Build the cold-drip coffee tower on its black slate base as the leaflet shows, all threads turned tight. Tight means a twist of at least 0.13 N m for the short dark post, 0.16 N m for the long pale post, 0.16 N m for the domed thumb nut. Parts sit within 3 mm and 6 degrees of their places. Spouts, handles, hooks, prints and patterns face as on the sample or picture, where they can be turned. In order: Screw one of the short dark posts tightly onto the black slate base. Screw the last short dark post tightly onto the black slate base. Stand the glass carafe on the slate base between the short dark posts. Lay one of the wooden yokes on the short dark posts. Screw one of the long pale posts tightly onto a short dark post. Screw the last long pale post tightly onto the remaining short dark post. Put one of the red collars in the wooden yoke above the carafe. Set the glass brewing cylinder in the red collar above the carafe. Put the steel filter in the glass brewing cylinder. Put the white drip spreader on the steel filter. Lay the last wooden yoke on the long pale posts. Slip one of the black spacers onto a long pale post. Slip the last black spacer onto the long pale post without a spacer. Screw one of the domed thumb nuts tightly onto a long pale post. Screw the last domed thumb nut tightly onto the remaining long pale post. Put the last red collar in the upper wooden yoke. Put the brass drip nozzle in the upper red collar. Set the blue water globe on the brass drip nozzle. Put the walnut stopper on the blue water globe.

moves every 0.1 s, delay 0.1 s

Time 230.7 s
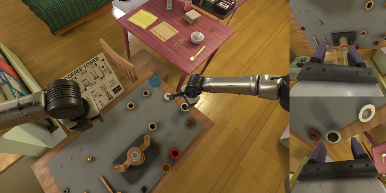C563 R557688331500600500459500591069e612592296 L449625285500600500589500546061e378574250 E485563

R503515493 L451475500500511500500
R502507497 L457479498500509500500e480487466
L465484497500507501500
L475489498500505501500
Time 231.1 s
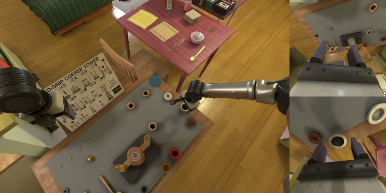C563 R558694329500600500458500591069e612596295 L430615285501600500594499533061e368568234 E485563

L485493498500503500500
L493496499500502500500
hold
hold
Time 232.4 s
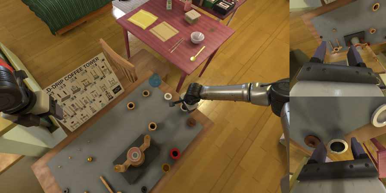C563 R558699329500600500458500591069e610600295 L424612285500600500596500529061e365567229 E485563

hold
hold
hold
hold
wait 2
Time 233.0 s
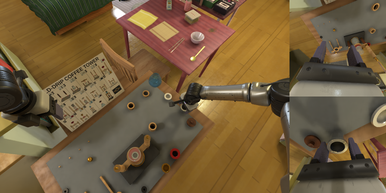C563 R558699329500600500458500591053e610600295 L424612285500600500596500529061e365567228 E485563

hold
R500500500500500500492
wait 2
R500494500e502493501
R499486500e504489501
R496476500500499500500e506486501
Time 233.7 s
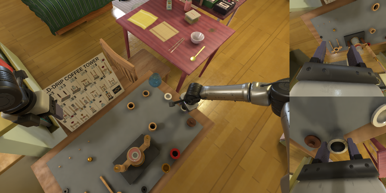C563 R558699329500600500458500591052e610599295 L424612285500600500596500529061e365567228 E485563

R489469498500497500500e505484502
R475464496500494500500e498483506
R462462495500492500500e488485511
R453463494500489500500e480486515
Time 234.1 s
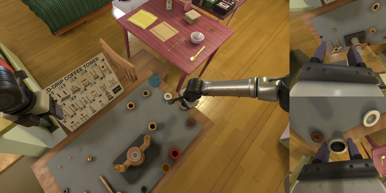C563 R553686328500600501454500589052e612592297 L424612285500600500596500529061e365567229 E485563

R450464493499488500500e474486517
R449465492499488500500e470487517 L500500500
R449465492500488500500e469486516
R451465489500488500500e470486514
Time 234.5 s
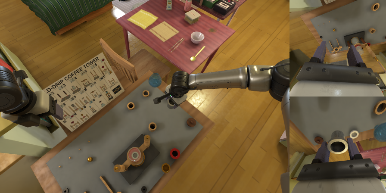C563 R533671325500600500440500580052e601586303 L424612285500600500596500529061e365567229 E485563

R453463485500487500500e468485513
R456462480500487500500e471482511
R460461476500487500500e472482509
R465461470499487500500e475481507
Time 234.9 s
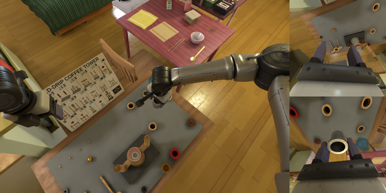C563 R512655319500600501426500567052e588580309 L424612285500600500596500529061e365567228 E485563

R468461465499487500500e475480506
R474462460500487500500e477478504 Le500501500
R479463457500487500500e478478503
R484463454500487500500e481478502
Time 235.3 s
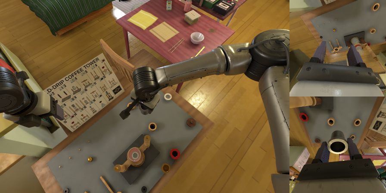C563 R499639304500600500414500551052e577572312 L424613285500600500596500529061e365568229 E485563

R487464451499487500500e480480501
R490465450499488500500e478479500
R491467450499488500500e473478498
R492474452500489500500
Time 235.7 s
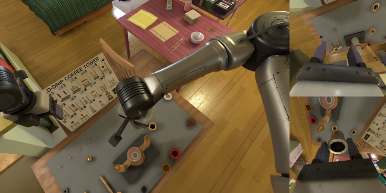C563 R493623284500600500406500534052e568562312 L424612285500600500596500529061e365567229 E485563

R492483456500490500500
R494498465499492500500
R495513475499494500500
R497530486
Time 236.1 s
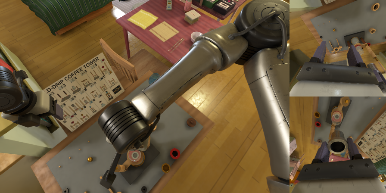C563 R490615265500600501402500520052e556556311 L424612285500600500596500529061e365567229 E485563

R499542495
R500545499500499500500
R500540500e497525502
R500530500e496517500
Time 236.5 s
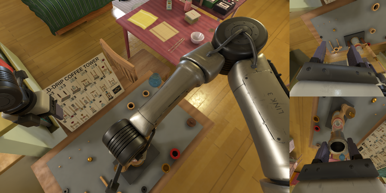C563 R489631262500600500401500517052e551567312 L424612285500600500596500529061e365567229 E485563

R500519500
R500509500
hold
hold
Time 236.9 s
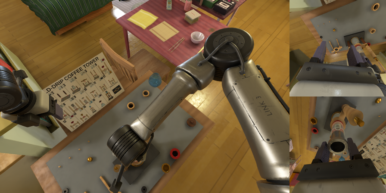C563 R489640261500600500401500517052e549572312 L424612285500600500596500529061e365567229 E485563

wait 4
R500503500
R500507499
R500509499
R500510499
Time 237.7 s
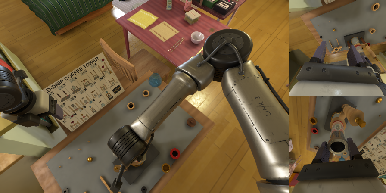C563 R489642261500600500401500517052e549574312 L424612285500600500596500529061e365567228 E485563

R500512500
R499514500
R500515500
R500515500
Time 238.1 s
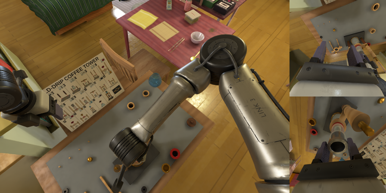C563 R489647261500600500401500517052e549577311 L424612285500600500596500529061e365567228 E485563

R500515500
R500515500
R500511500
R500507500e498502499
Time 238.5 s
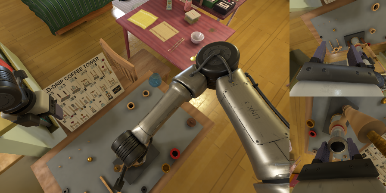C563 R489653261500600500401500517052e549582311 L424612285500600500596500529061e365567228 E485563

R500504500
hold
hold
hold
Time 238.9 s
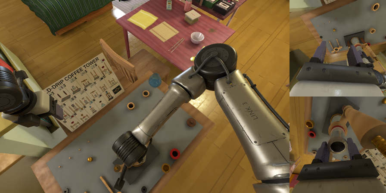C563 R489655261500600500401500517052e548583311 L424612285500600500596500529061e365567228 E485563

hold
R500502500500500500511
hold
hold
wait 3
